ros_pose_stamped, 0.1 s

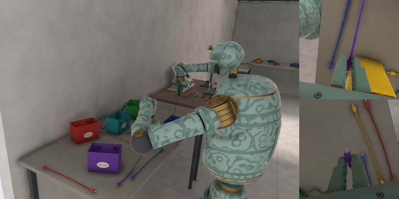R 508 -518 191, -2 -15 -99, -99 13 0, 11. L 428 124 107, 0 -15 -99, 100 3 0, 11. Base. Camera -55 1086 688, 43 -85 -31, -88 -47 6
right_pose: {position: {x: 0.5075, y: -0.5180, z: 0.1909}, orientation: {x: 0.657, y: -0.750, z: 0.050, w: 0.056}}
right_gripper: {position: 0.0106}
left_pose: {position: {x: 0.4277, y: 0.1236, z: 0.1068}, orientation: {x: 0.695, y: 0.715, z: -0.053, w: 0.054}}
left_gripper: {position: 0.0106}
base: {forward: 0.0000, left: 0.0000, turn_left: 0.000}

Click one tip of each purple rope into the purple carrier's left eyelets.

right_pose: {position: {x: 0.5087, y: -0.5182, z: 0.2566}, orientation: {x: 0.547, y: -0.834, z: 0.040, w: 0.067}}
right_gripper: {position: 0.0000}
left_pose: {position: {x: 0.4283, y: 0.1234, z: 0.1476}, orientation: {x: 0.696, y: 0.715, z: -0.054, w: 0.052}}
left_gripper: {position: 0.0000}
base: {forward: 0.0001, left: 0.0000, turn_left: 0.000}
